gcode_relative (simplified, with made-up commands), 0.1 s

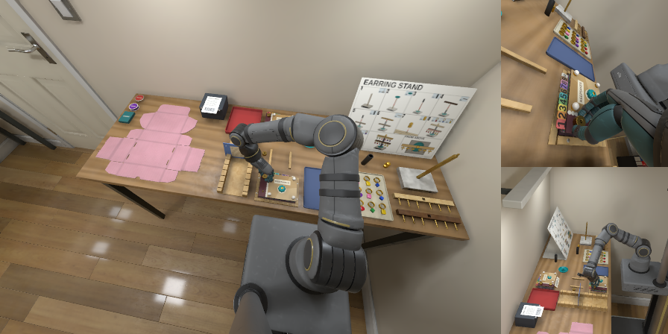R 358 170 40, 0 0 -100, -50 -86 0, 15, tips 13 27 104, 18 56 105, 3 55 104. Base. Head 9 60. Camera 6 171 708, 50 8 -86, 16 -99 0

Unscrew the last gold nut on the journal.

G91 G1 X0.0 Y0.0 Z0.0 A0.0 B-0.1 C-12.4 S17.4
M100 (thumb) -0.2 -1.0 0.1
